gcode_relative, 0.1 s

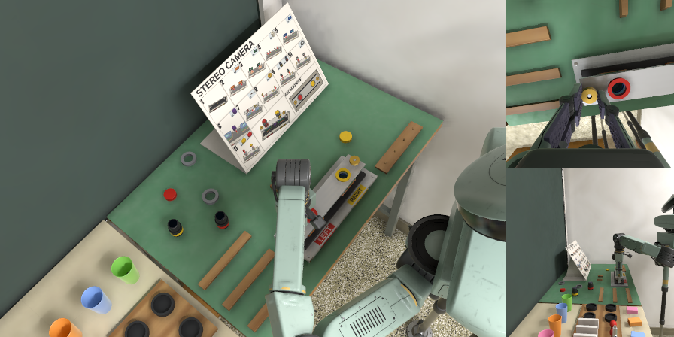R 543 -25 914, 0 0 -100, -43 -90 0, 25. Base. Camera 323 447 2007, 30 -45 -84, -91 -40 -11

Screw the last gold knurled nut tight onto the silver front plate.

G91 G1 X0.0 Y0.0 Z0.0 A-0.1 B0.0 C-4.9 S16.4
